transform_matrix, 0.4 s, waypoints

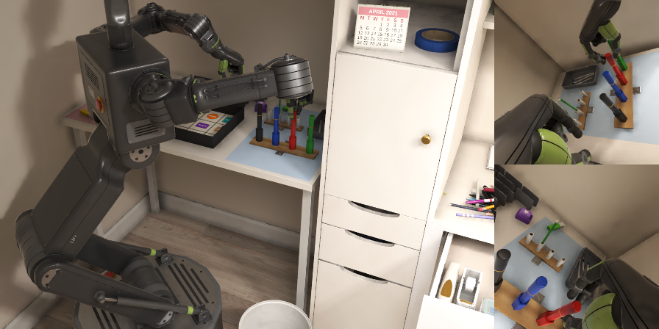R 524 -82 140, -1 0 -100, 80 60 0, 20, tips 15 29 125, 24 64 126, 6 64 125, -10 40 66, -21 39 60. L 403 101 194, 0 -1 -100, -94 34 0, 8, tips 15 -30 125, 16 -63 126, 6 -43 74, -10 -40 66, -22 -39 59. Base. Camera -402 -1419 1006, 41 73 -55, 87 -49 0
right matrix: -0.599 0.801 -0.006 0.524 0.801 0.599 0.003 -0.082 0.006 -0.003 -1.000 0.140; gripper: 0.020; thumb: 0.015 0.029 0.125; index: 0.024 0.064 0.126; middle: 0.006 0.064 0.125; ring: -0.010 0.040 0.066; little: -0.021 0.039 0.060
left matrix: -0.335 -0.942 0.002 0.403 -0.942 0.335 -0.005 0.101 0.004 -0.004 -1.000 0.194; gripper: 0.008; thumb: 0.015 -0.030 0.125; index: 0.016 -0.063 0.126; middle: 0.006 -0.043 0.074; ring: -0.010 -0.040 0.066; little: -0.022 -0.039 0.059
base: 0.000 0.000 0.000

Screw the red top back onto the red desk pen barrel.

right matrix: -0.561 0.828 -0.007 0.526 0.828 0.561 0.003 -0.082 0.007 -0.004 -1.000 0.141; gripper: 0.006; thumb: 0.016 0.039 0.123; index: 0.023 0.057 0.125; middle: 0.006 0.058 0.124; little: -0.021 0.039 0.059
left index: 0.015 -0.063 0.126; ring: -0.010 -0.040 0.065; little: -0.021 -0.039 0.060
